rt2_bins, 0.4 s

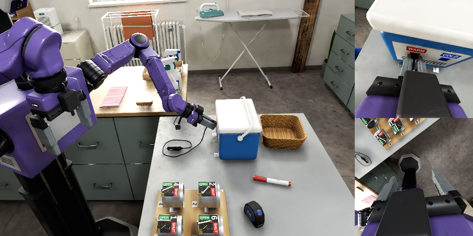R 392 -162 450, 0 0 -100, 0 -100 0, 94. L 532 434 89, 76 30 -57, 37 -93 0, 17. Base. Camera 829 -470 805, -38 72 -58, 91 42 -7

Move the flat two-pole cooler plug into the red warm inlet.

0 128 128 128 128 128 128 0 128 128 128 128 128 128 147 128 128 128
